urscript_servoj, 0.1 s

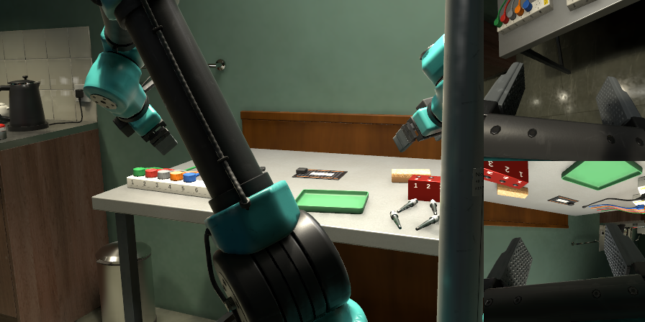R joints -4 14 121 53 -14 101, 574 -270 204, 80 7 -59, -19 97 -14, 90. L joints 6 11 108 43 21 58, 595 311 260, 70 -41 -59, -72 -43 -55, 89. Camera -633 386 448, 96 -20 -21, -21 -98 -4
servoj([-0.0680, 0.2361, 2.1173, 0.9223, -0.2403, 1.7599]) # right
rq_move(11) # right
servoj([0.0969, 0.1987, 1.8912, 0.7484, 0.3735, 1.0100]) # left
rq_move(14) # left

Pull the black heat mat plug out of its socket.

servoj([-0.1071, 0.2787, 2.1107, 0.7567, -0.2673, 1.7562]) # right
rq_move(19) # right
servoj([0.0463, 0.2774, 1.8142, 0.6656, 0.4049, 1.1841]) # left
rq_move(24) # left
